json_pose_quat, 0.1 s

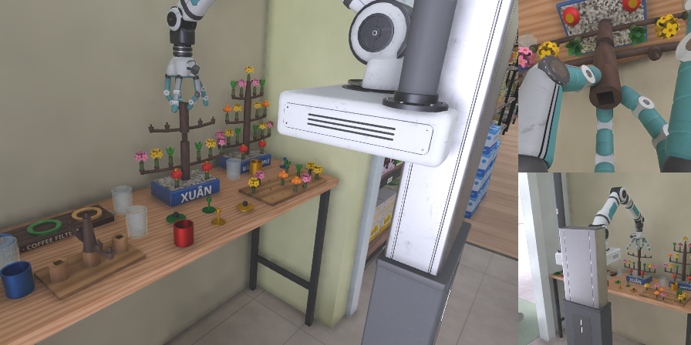R 680 -8 312, 0 0 -100, 96 28 0, 23, tips 0 -19 145, 100 -32 140, 12 16 146, -11 16 146, -89 -29 145. Base. Camera -183 727 500, 56 -75 -34, -79 -61 5
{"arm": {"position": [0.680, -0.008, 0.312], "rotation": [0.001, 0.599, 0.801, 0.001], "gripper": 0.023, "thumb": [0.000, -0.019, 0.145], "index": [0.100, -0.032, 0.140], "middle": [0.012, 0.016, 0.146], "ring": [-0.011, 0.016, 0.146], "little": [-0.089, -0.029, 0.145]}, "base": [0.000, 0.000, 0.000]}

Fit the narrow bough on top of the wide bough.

{"arm": {"position": [0.680, -0.008, 0.306], "gripper": 0.008, "thumb": [0.000, 0.009, 0.125], "middle": [-0.003, -0.007, 0.127], "ring": [0.004, -0.005, 0.128]}}
